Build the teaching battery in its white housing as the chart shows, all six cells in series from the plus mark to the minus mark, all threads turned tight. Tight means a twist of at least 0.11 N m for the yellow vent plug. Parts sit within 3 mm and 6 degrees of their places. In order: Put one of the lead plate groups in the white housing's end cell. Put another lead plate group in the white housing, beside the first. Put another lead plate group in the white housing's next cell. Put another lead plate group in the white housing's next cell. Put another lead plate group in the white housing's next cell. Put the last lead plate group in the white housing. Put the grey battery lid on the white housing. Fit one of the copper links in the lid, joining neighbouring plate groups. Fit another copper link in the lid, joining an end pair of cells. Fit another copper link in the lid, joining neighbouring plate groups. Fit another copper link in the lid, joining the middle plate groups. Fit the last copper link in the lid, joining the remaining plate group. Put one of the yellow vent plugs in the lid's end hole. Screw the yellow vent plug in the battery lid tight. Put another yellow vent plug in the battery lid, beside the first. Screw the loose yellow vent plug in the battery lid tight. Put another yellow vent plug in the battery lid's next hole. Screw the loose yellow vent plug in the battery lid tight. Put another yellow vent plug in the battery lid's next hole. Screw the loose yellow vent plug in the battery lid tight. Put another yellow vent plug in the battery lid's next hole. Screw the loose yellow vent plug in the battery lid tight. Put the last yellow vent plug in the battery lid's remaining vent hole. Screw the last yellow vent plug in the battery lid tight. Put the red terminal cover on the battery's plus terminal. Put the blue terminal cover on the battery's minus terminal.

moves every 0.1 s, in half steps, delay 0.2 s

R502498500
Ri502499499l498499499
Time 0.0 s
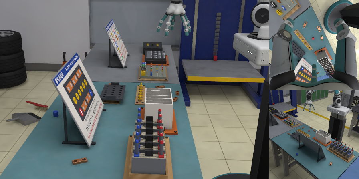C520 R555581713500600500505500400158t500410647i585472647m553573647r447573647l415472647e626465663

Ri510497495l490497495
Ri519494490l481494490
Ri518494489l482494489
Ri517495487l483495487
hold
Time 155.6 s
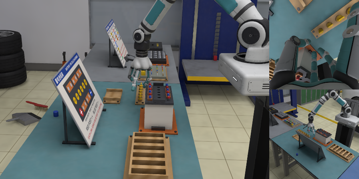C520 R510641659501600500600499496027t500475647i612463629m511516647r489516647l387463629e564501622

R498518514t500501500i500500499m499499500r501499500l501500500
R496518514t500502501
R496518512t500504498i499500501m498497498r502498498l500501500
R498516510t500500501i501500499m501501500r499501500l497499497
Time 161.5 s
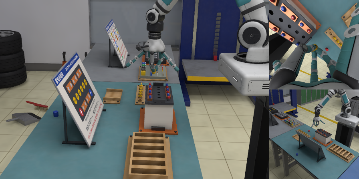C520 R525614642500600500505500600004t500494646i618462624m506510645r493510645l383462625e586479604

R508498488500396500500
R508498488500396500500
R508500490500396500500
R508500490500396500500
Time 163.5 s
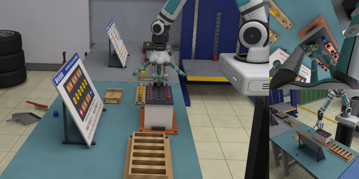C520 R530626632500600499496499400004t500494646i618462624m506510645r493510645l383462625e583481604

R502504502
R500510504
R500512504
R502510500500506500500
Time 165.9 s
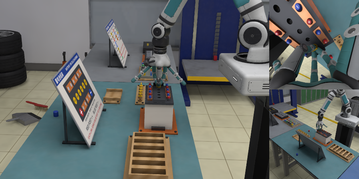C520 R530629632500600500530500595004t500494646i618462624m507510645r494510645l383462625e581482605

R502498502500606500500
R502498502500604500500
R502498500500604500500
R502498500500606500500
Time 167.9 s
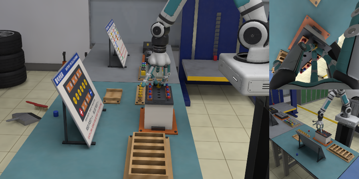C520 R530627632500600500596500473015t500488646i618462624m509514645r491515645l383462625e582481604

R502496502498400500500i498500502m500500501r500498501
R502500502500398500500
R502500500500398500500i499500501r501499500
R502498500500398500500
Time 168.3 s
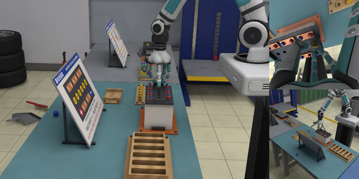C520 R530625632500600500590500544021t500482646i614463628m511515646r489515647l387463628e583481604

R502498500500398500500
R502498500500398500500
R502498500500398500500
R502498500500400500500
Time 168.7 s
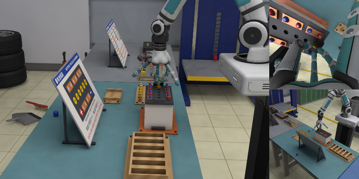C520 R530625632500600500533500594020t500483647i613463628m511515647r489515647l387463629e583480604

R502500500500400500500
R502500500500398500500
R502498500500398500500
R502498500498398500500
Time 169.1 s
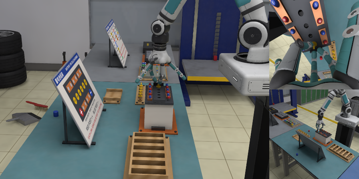C520 R530625632500600501458500591020t500483647i613463628m511515647r490515647l387463629e583480604

R504498500498398500500
R502498502500398500500
R502498500502398500500
R502500500500398500500
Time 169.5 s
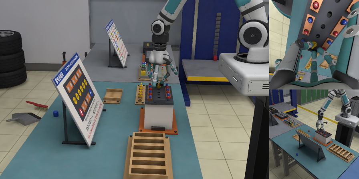C520 R530625632500600500406500535020t500483647i613463628m511515647r490515647l387463629e583480604

R502498500500400500500
R502498500500400500500
R502498500500398500500
R502500500500398500500
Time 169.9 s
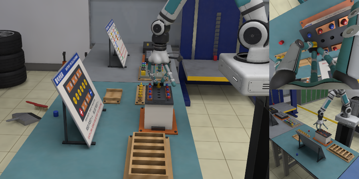C520 R530625632500600500408500460020t500483647i613463628m511515647r490515647l387463629e583480604

R502500500500398500500
R502498500500398500500
R502498500500398500500
R502498500500400500500
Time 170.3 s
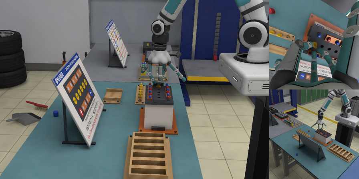C520 R530625632500600500462500407020t500483647i613463628m511515647r490515647l387463629e583481604

R502498500500400500500
R502500500500398500500
R502504500500398500500
R502510500500412502500
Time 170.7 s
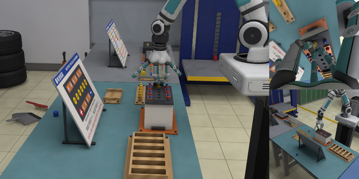C520 R530625632501600500537500407020t500483647i613463628m511515647r490515647l387463629e583481604

R502514500500450502500
R504516500500484500500
hold
hold
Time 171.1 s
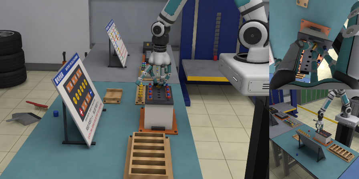C520 R530628632500600500578500438020t500483647i613463628m511515647r490515647l387463629e581482605

R502498500
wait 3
R502500502
hold
hold
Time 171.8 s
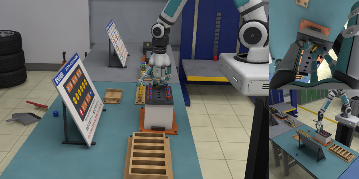C520 R530629632500600500578500438020t500483647i613463628m511515647r490515647l387463629e581482605

Rt500503500i502500498m498497500r502497500l499500498
Rt500514496m494492496r506492496
Rt500515495i501500498m494491496r506491496l500500499
Rt500515494i499500500m493491495r507490494l501500501
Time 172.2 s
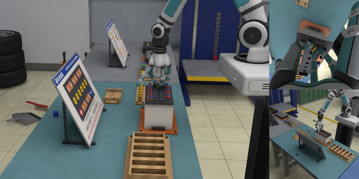C520 R530629632500600500578500438013t500488646i615463627m508512646r491513647l387463628e581482605

Rt500516492i498500502m494492495r507489493
Rt500516492i498500501m494491494
Rt500518490
Rr506489494
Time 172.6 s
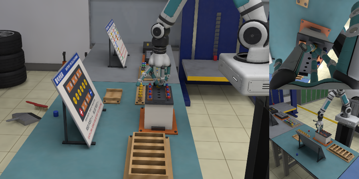C520 R530629633500600500578500438005t500493646i613463629m505509645r492512646l388463629e581482605

Rm495490494
Rr506489493
hold
hold
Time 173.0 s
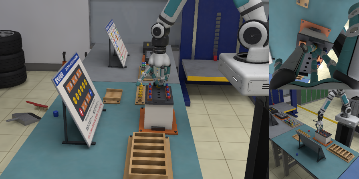C520 R530629633500600500578500438005t500494646i610464630m505509645r492512647l388463629e581482605

R504500498500544500500
R504500500500590500500
R504500500498604500500
R502500500498604500500
R502500498500604500500
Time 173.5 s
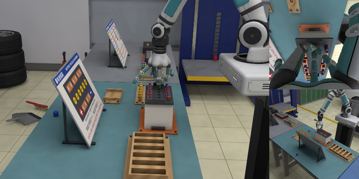C520 R530629633500600500537500407005t500494646i610464630m505509645r492512647l388463629e581482605

R502500498500602500500
R502500498500602500500
R502500500500602500500
R502500500500602500500
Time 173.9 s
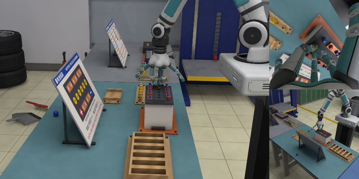C520 R531629633500600500461500408005t500494646i610464630m505510645r492513647l388463629e581482605

R502500500500602500500
R502500500500602500500
R500500500500602500500
R500500500500600500500
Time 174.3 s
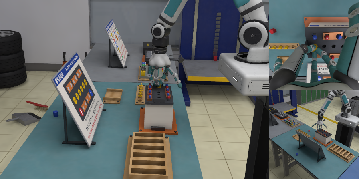C520 R531629632500600500408500462005t500494646i610464630m505510645r492513647l388463629e581482605

R500500500500600502500
R502500500500602502500
R502500500500602500500
R502500500500602500500
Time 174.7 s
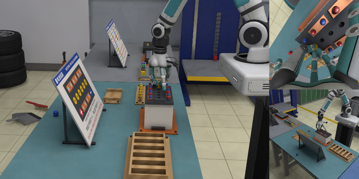C520 R531629632500600500407500537005t500494646i610464630m505510645r492513647l388463629e581482605

R502500502500602500500
R502500502500602500500r503490494
R502500502500602500500r502490495
R502502502498602500500r502491495
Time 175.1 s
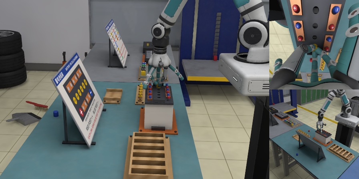C520 R530629632500600501459499591004t500494646i610464630m506509645r494512646l388463629e581482605

R502500502498602500500
R502500502500602500500
R502500502500602500500
R504500502500602500500
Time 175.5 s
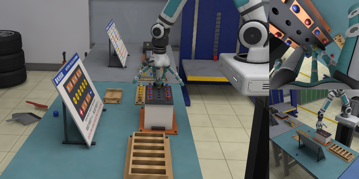C520 R530629632500600500534500594005t500494646i610464630m505509645r493512646l388463629e580482605

R504500502500602500500
R504500502500602500500
R504500502500602500500
R504500500500602500500
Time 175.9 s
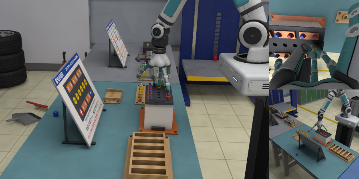C520 R530629632500600500590500543005t500494646i610464630m505510645r493512646l388463629e580482605

R504500500500602500500
R504500500500586500500
R504500500500546498500
hold
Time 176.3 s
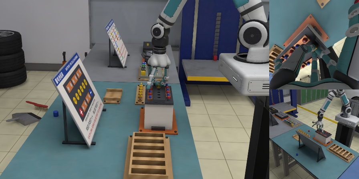C520 R530629633500600500596500472005t500494646i610464630m505510645r493512646l388463629e580482605

R504500498500500500500
hold
hold
Rt500513492i501500499m496492495r503493496
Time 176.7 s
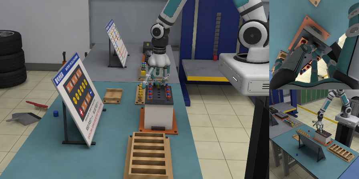C520 R530629633500600500594500467006t500493647i610464631m505510646r493513646l388463629e580482605

R504498498t500504498m499497499r501498499
Rt500499500i501500500m500501500r499500500
Ri501500500
Rt500500499m501501499r499501499
R502498500t500500499i499500500m501501500r500501500
R502492500t500498499i499500500m502503500r499503500
R502484500500494500500t500493499i501500500m503505500r497504500
R502482500500456500500t500490499m503504501r497503500
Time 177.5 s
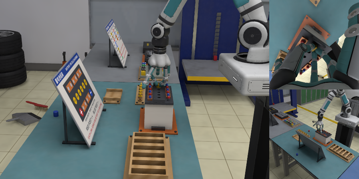C520 R530629633500600500594500467011t500490647i610464631m507511645r491514646l388463629e581482605

R500484500500416500500t500493500i501500500m502502501r498501500
R502492500500400500500t500498501i501500499m501500501r499499501l499500500
R502496502500398500500r500498501
R502498502500396500500r501498500
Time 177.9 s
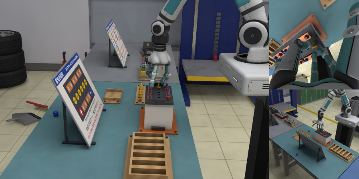C520 R530626632501600500598499518022t500482646i612464630m510515646r489517646l387463629e583481604

R502498500500396500500r501498500
R502500500500396500500
R502500500500396500500
R502498500498396500500m501500500
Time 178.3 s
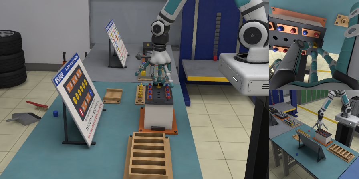C520 R530626633500600501557499582020t500483647i613464629m510515646r489515647l387463629e583481604

R502498500498396500500
R502498500500398500500
R502500500500398500500
R502498500500396500500
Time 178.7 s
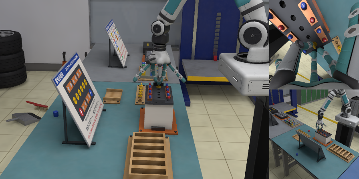C520 R530626633500600500482500598020t500482647i613464629m511515646r489514647l387463629e583481604

R502498500500396500500
R502498500500396500500
R502500500500396500500
R502504500500398500500
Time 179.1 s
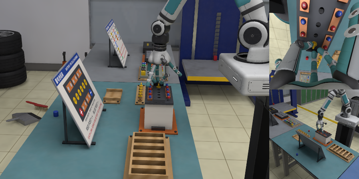C520 R530626632500600500417500556020t500482647i613464629m511515646r489514647l387463629e583481604

R502510500500404500500
R502514500500440500500
R502516500500480500500
hold
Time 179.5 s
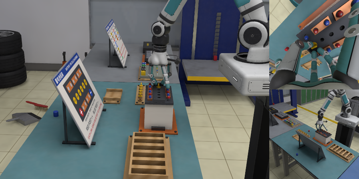C520 R530628632500600500400500495020t500482647i613464629m511515646r489514647l387463629e581482605

R502502500500500500500
hold
hold
Rt500510499i499500500m496495500r504495500l496498495
Rt500515495m494492497r506491496
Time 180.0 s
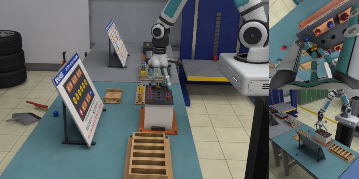C520 R530629632500600500400500494020t500482647i613464629m511515646r489514647l387463629e580482605

Rt500516494m494491496r507491495l496499495
Rt500517491m493490493r507490493l495499495
Rt500518490m493489493r508490493
Rt500519488r508489492
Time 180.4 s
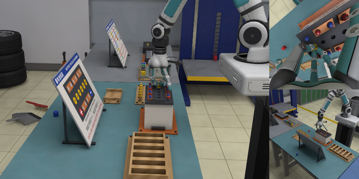C520 R530629632500600500400500494005t500493645i611464630m507512646r494509645l385463627e580482605

Rl499500499
hold
Rm494488492r507488492
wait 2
R502498500500542500500
R502498500500584500500
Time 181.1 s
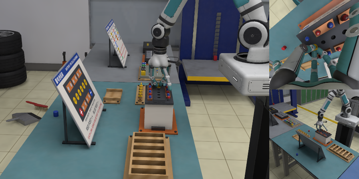C520 R530629632500600500400500494005t500494646i611464630m507512646r494509645l382462624e580482605

R502498500500598500500
R502498500500598502500
R502498500500600502500
R502498500500600500500
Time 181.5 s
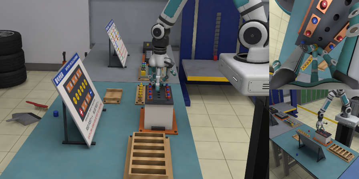C520 R531629632500600500419500558005t500494645i611464630m509510646r496511645l382462624e580482605

R500498500500600500500
R500498500500600500500
R502498502500600500500
R502498502500600502500
